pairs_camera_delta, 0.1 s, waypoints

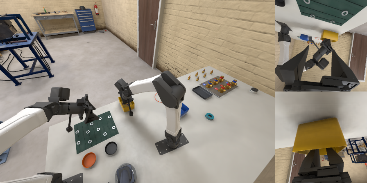R -84 91 797, -21 24 95, -90 33 -29, 20. L -246 130 594, 72 10 69, -52 -58 63, 73. Camera 650, 0 -72 -69

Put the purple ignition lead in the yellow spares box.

R: position x=-1 y=-13 z=-12 rotation rx=+0.5 ry=-0.1 rz=+0.2 | L: position x=+0 y=-1 z=-1 rotation rx=+0.0 ry=+0.1 rz=+0.1 grip=-1
